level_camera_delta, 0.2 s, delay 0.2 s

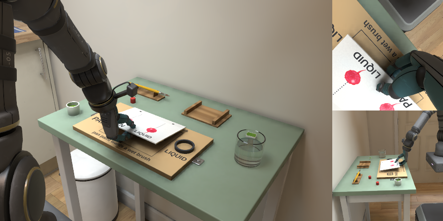R -87 406 652, 51 53 68, -31 85 -43, 0, tips 14 32 104, 19 45 102, 5 46 101. Base. Camera 1248, 0 47 88, 100 -1 0

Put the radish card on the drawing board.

R499505501487500510499t501513495i499494497m500495498 B500500500
